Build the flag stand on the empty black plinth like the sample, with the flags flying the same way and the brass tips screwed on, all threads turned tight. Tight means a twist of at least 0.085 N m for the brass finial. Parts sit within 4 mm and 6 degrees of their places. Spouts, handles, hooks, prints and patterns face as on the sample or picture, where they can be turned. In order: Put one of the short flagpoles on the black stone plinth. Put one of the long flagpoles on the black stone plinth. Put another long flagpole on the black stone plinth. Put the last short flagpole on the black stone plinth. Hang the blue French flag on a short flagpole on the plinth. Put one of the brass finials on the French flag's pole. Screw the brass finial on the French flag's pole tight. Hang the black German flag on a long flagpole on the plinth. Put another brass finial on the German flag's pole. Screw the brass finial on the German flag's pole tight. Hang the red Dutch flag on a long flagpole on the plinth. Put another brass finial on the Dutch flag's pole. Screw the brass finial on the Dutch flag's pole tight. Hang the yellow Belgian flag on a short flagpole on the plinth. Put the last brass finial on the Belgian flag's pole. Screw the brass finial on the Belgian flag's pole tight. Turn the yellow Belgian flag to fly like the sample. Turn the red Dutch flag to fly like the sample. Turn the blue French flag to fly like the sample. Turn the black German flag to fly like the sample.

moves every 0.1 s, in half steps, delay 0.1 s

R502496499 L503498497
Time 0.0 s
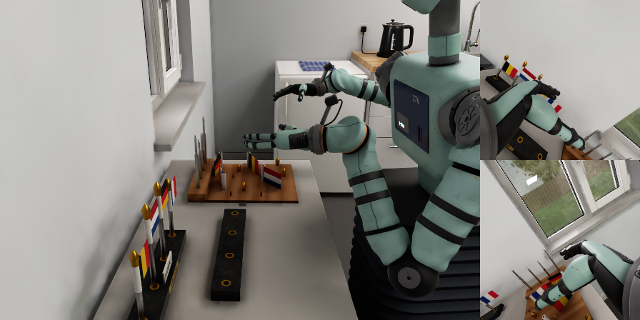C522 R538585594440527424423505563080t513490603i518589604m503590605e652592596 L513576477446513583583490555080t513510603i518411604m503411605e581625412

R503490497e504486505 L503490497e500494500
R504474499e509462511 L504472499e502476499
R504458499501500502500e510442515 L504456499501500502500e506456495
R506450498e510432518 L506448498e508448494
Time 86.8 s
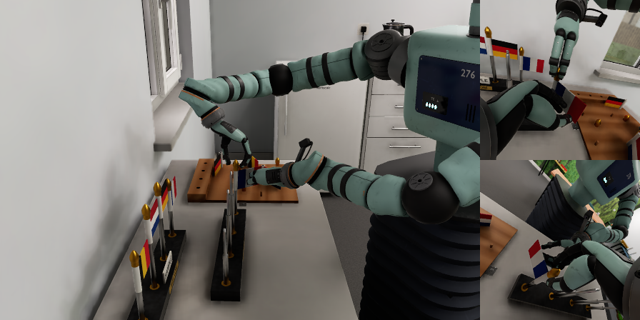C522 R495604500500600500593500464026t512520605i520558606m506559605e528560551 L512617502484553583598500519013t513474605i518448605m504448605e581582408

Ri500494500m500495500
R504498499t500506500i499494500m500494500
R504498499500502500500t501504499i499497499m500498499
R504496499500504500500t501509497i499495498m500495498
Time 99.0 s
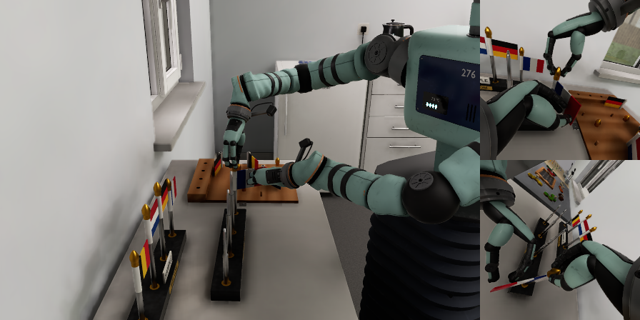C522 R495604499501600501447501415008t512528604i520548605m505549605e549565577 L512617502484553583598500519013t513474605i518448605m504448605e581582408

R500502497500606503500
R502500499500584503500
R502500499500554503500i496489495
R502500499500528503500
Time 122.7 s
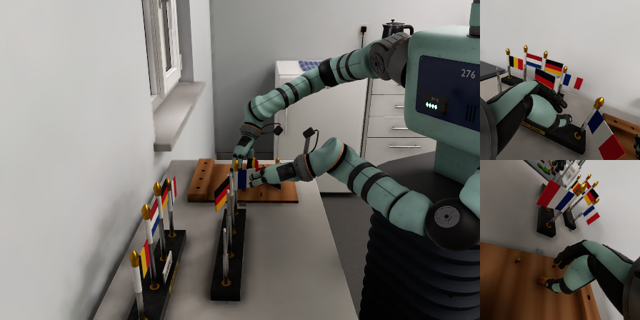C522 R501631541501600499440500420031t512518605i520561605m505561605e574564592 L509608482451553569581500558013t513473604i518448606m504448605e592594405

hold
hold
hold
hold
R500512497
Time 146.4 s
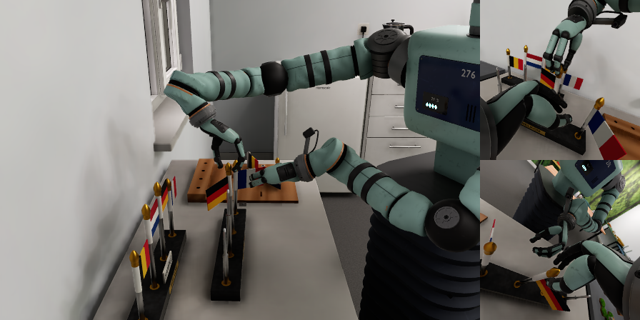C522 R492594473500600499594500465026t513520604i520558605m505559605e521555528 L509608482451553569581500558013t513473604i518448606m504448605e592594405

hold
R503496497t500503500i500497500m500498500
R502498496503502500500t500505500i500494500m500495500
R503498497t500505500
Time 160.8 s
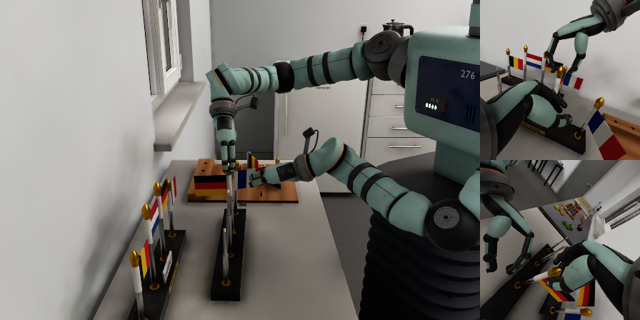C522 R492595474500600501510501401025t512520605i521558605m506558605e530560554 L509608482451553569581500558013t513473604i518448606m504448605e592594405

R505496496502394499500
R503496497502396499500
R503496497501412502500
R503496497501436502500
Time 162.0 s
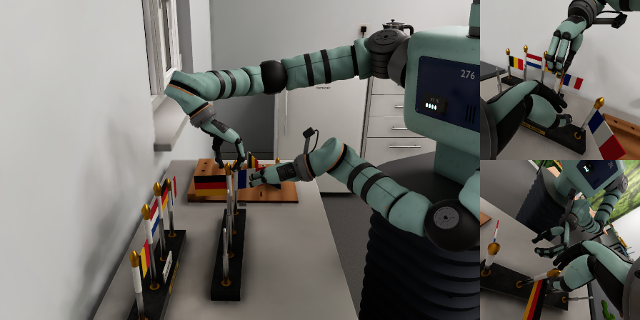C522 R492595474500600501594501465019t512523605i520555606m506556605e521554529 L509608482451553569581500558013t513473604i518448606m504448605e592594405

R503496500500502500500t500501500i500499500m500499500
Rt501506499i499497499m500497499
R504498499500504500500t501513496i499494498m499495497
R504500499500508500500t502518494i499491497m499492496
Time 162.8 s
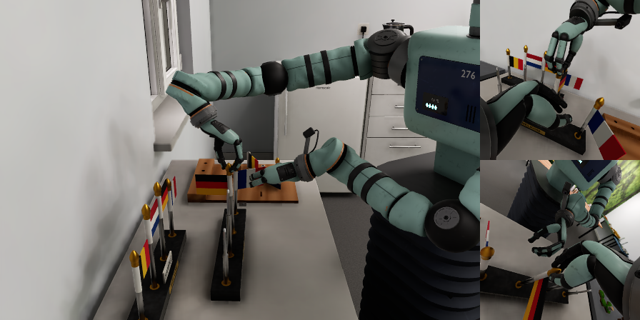C522 R492595474500600501587500451009t512529604i520550605m505551605e521556532 L509608482451553569581500558013t513473604i518448606m504448605e592594405

R508502506498594501500
R505502503500602500500e536522580
R503502500500604500500
R503502497498604501500
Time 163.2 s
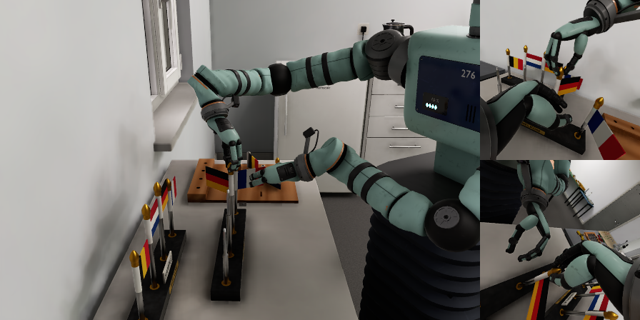C522 R493595475500600501537501407009t512529604i520550605m505551605e528560550 L510607482451553569581500558013t513473604i518448606m504448605e592594405

R503502497498604501500
R503502500498604501500e517492533
R503502500498604501500
R502502499498604501500
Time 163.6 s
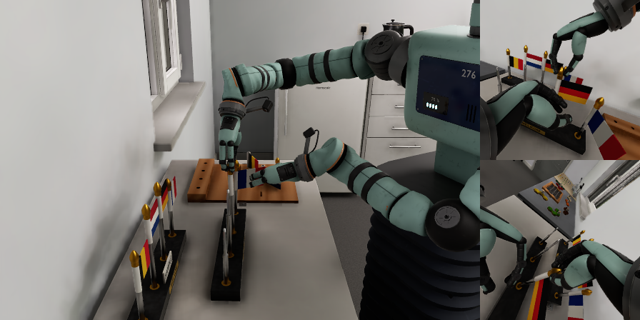C522 R493595474500600501460501408009t512529604i520549605m505551605e533558561 L510608482451553569581500558013t513473604i518448606m504448605e592594405

R503502497500604500500
R503502497500604500500
R502502499500604503500
R502502499501604502500
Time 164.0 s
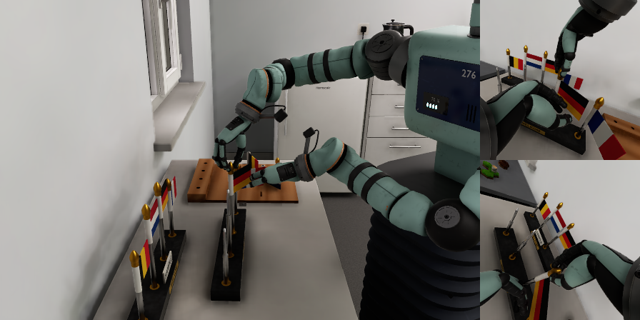C522 R493595474501600500407501463008t511529604i520549605m505551605e530558556 L510608482451553569581500558013t513473604i518448606m504448605e592594405

R502502499501600502500t503512496i499494498m500494498
R502502499501578502500t502504499i500498499m500498499
R502500499501552502500t501500500i500501500m499500500
R502498499t502499500i500503500m500501500 Li500499500
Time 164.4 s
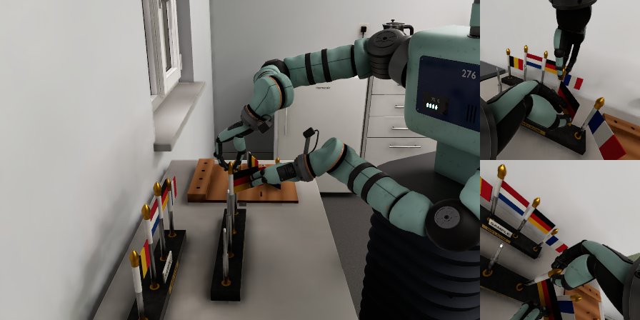C522 R493595474500600500405500532009t509529604i520548605m506552605e523555541 L509608482451553569581500558012t513473604i518448606m504448605e592594405

R499494498503502500500t502498500i500503500m500501500
R497494497500482500500t502498500i500504500m500502499
R498494494500462500500t502494500i500507500m500505499
R500496497500434500500m500505500
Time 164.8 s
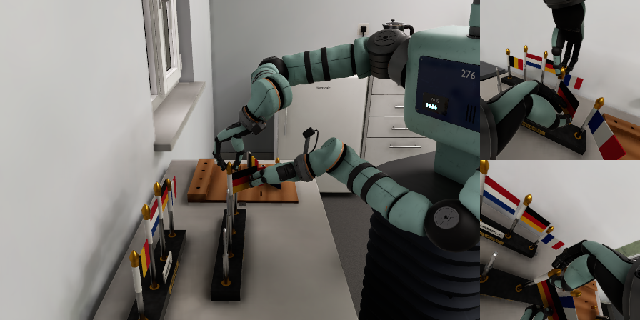C522 R492595474500600500407500536014t511526604i520552605m505554605e523554540 L509608482451553569581500558013t513473604i518448606m504448605e592594405

R503496500500408500500i500505501m500503501
R503496500500396500500
R503496500500394500500t501499500i500501500
R503496500498394501500
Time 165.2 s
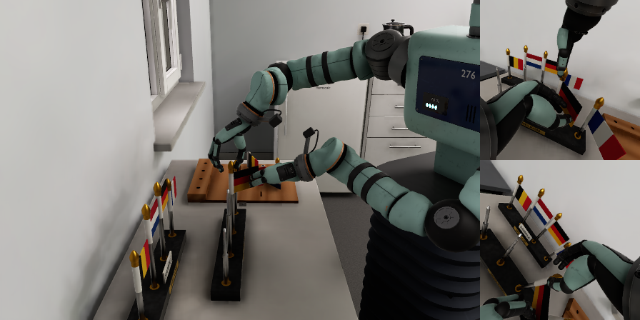C522 R492595474501600501403501474025t512521604i520558606m505559605e529559553 L509608482451553569581500558013t513473604i518447606m504448605e592594405

R502496499498394501500
R499496498499394498500e508506509
R499496498499394498500
R502496499499394498500
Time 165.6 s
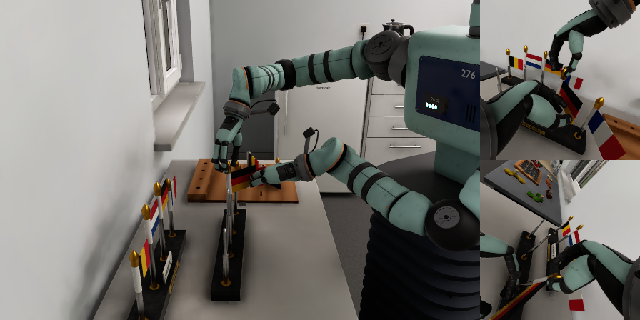C522 R492595474500600502444501417025t513521604i520558605m505559605e532559560 L509608482451553569581500558013t513473604i518447606m504448605e592594405

R502496499499394498500t499500501
R503496497499394498500
R503496497499394498500
R503496497502394499500
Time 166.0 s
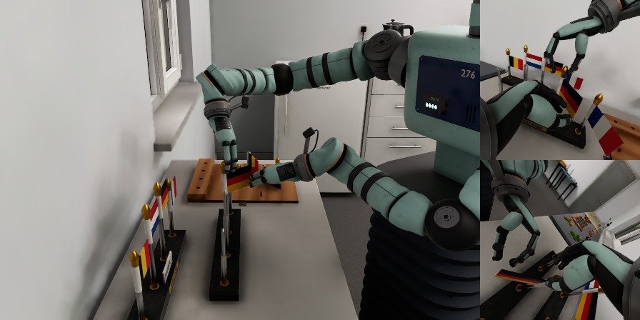C522 R491595474499600501521501402026t513520605i520558605m505559605e528560550 L509608482451553569581500558013t513473604i518447606m504448605e592594405

R505494496503396500500
R505494496503412500500
R503494497502436499500
R503494500500464500500
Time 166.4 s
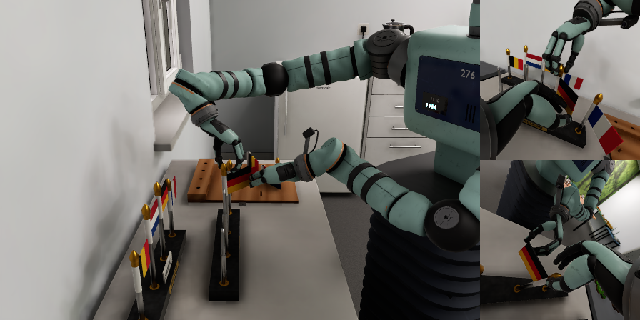C522 R491595474500600500587500451026t513520605i520558605m505559605e522556532 L509608482451553569581500558013t513473604i518447606m504448605e592594405

R503496500501488502500
hold
hold
hold
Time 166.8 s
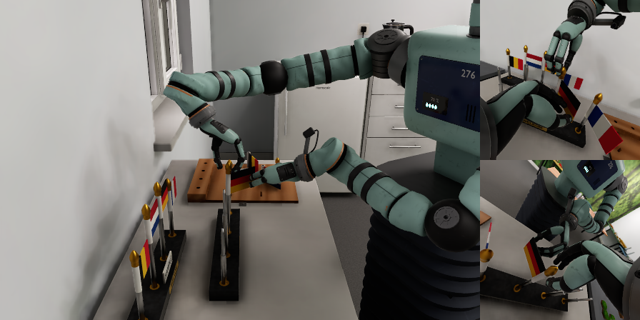C522 R491595474500600500594500465026t513520605i520558605m505559605e521554528 L509608482451553569581500558013t513473604i518447606m504448605e592594405

R505496503t500505499i500498500m500497499
R508494509t500507499i500496500m500495500
R506494508500502500500i500496500m500495500
Rt500504500i500496500m500495500
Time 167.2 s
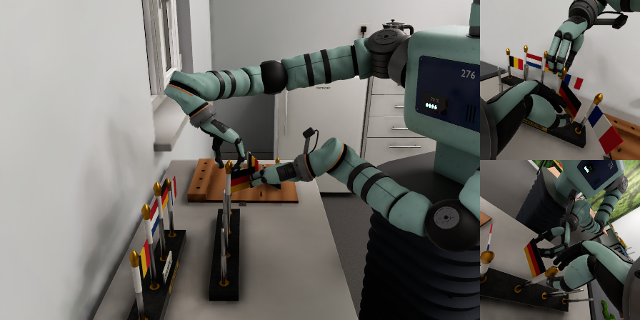C522 R492595475500600500594500465020t513524604i520557605m505556605e521554530 L509608482451553569581500558013t513473604i518447606m504448605e592594405

R503498500500502500500t500503500i500496500m500495500
R504498499500504500500t500498500i500496500m500495500
R504496499i500495500m500495500
R503496500500502500500i500495500m500495500
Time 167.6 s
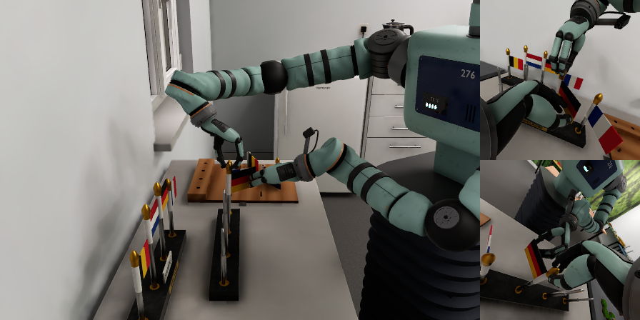C522 R492595475500600500593500463012t512526605i520552605m505550605e521554531 L509608482451553569581500558013t513473604i518447606m504448605e592594405

R503498500500506500500i500495500m500494500
R503502497500514500500i500494500m500500499
R506502498500534500500t501511497i499496498m500496497
R509500498500556500500t503522493i498493496m499493495
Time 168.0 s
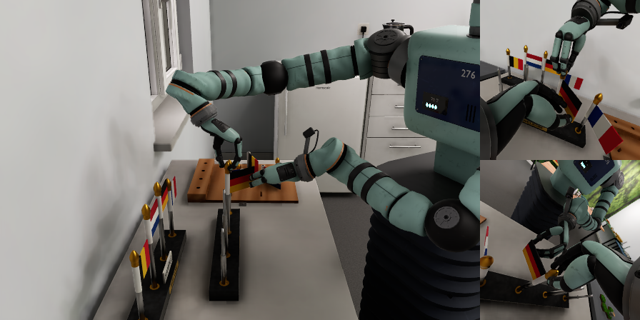C522 R492595475500600500591500458011t512522605i521547606m505546606e521555532 L509608482451553569581500558013t513473604i518447606m504448605e592594405

R509500498500582500500t504529489i497490495m499488494
R506500498500600500500t505527489i497489495e531530578
R506500498498582501500
R504500499498554501500t508525490m498487493
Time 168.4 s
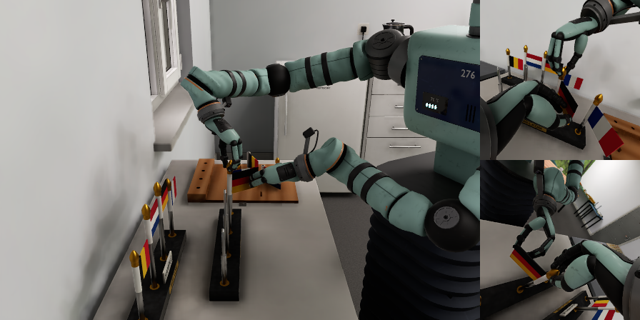C522 R493595475500600501553501415007t509526604i521546605m506546605e526560546 L509608482451553569581500558013t513473604i518448605m504448605e592594405

R503500497500528500500t510525490m498486493
hold
hold
R503498500t512524490i497488495m503491495 Li500501500
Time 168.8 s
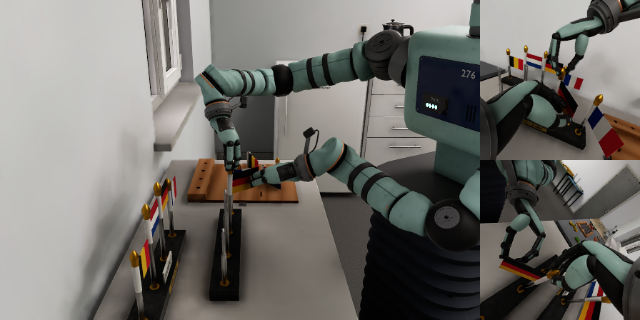C522 R493595474500600501530501405004t507528603i521546605m502544604e529561551 L510608482451553569581500558013t513473604i518448605m504448605e592594405

hold
Ri496487494
Rt509523490i494485493m499490494 Li500499500
Li501498500
